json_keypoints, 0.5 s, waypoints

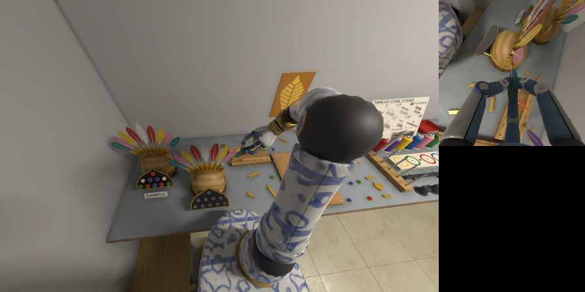R 418 -13 1119, 2 64 -77, 100 -1 2, 0, tips 0 -5 146, 5 6 144, -4 5 145. Base. Camera 18 143 1610, 67 -7 -74, -11 -99 0
{"arm": {"points": [415.4, -89.2, 1211.5, 407.7, -12.8, 1118.8, 427.7, -13.0, 1119.1], "thumb": [0.0, -5.3, 145.5], "index": [4.6, 5.9, 144.1], "middle": [-4.5, 5.4, 145.2]}, "base": [0.0, 0.0, 0.000]}

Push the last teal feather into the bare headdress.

{"arm": {"points": [411.7, -82.3, 1201.5, 373.8, -5.5, 1108.4, 454.1, -6.4, 1109.6], "thumb": [0.0, 33.7, 108.6], "index": [-35.0, -20.3, 90.5], "middle": [35.0, -20.6, 88.9]}, "base": [0.0, 0.1, 0.001]}
